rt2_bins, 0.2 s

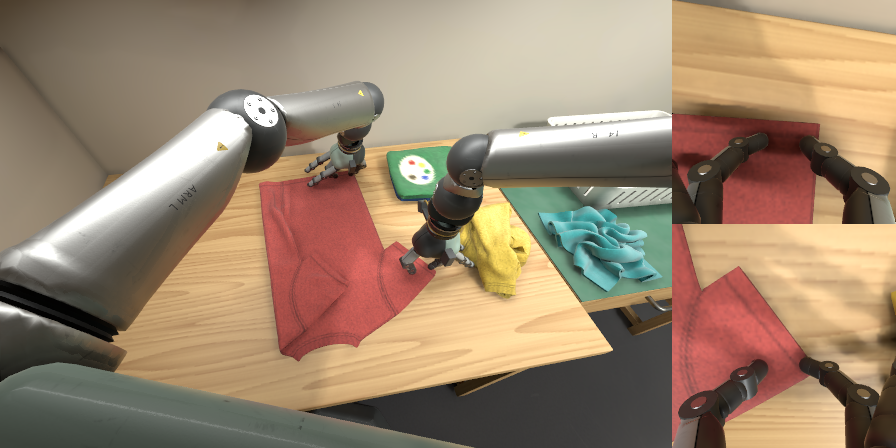R 486 -126 19, 0 0 -100, 39 -92 0, 29, tips 0 -24 145, 23 103 129, 0 22 146, -23 102 129. L 764 102 18, 31 14 -94, 39 -92 0, 29, tips 0 24 144, 23 -102 129, 0 -23 146, -23 -102 129. Base. Head 10 52. Camera 127 12 600, 61 11 -79, 17 -99 0

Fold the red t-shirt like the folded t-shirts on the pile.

0 127 129 128 128 129 128 207 128 132 127 128 127 129 128 121 126 128 127 129 128 129 128 128 128 128 205 128 123 127 128 128 128 128 134 126 128 129 129 128 128 128 128 128
